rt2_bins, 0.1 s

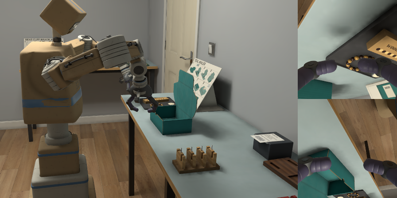R 371 -206 161, 17 33 -93, -89 46 0, 40, tips 0 -28 130, 0 28 131. L 475 414 70, 35 -37 -86, 73 69 0, 26, tips 0 21 130, 0 -21 130. Base. Camera 72 -1461 589, 24 93 -27, 97 -25 2

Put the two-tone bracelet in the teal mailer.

0 129 128 128 128 128 128 174 128 128 128 128 128 128 129 128 128 128 128 128 203 128 128 128 128 128 128 139 125 128
